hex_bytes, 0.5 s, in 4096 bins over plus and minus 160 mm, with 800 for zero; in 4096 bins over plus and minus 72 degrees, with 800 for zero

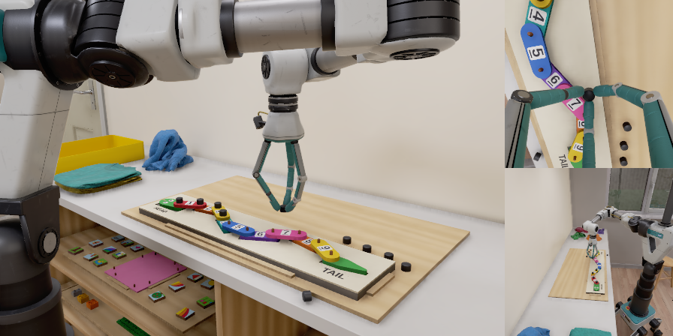R 60 323 879, 0 100 0, 99 -1 14, 14, tips 0 -14 199, 12 7 199, -11 6 199. Base. Camera 409, -1 26 96, 100 2 0

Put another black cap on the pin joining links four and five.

9183B688B800800800FFF800800800800800800800800800800800800
